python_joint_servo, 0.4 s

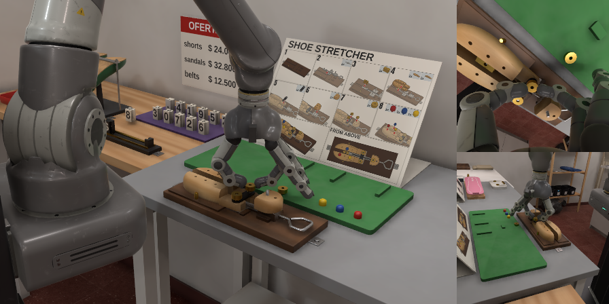R joints -43 20 -41 130 11 42 13, 452 43 53, 0 0 -100, 80 -61 0, 14, tips 0 -21 158, 30 111 168, 0 17 159, -30 113 166. Torso joints 745. Camera -159 -745 547, 53 75 -39, 82 -57 1
arm.servo_j([-0.759, 0.346, -0.714, 2.276, 0.192, 0.739, 0.220])
arm.gripper.move(0.014)
arm.move_thumb(0.000, -0.021, 0.158)
arm.move_index(0.030, 0.111, 0.168)
arm.move_middle(0.000, 0.017, 0.159)
arm.move_ring(-0.030, 0.113, 0.166)
torso.move(0.745)

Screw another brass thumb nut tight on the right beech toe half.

arm.servo_j([-0.794, 0.359, -0.760, 2.278, 0.228, 0.744, 0.419])
arm.gripper.move(0.016)
arm.move_thumb(0.000, -0.022, 0.158)
arm.move_index(0.030, 0.113, 0.166)
arm.move_middle(0.000, 0.018, 0.160)
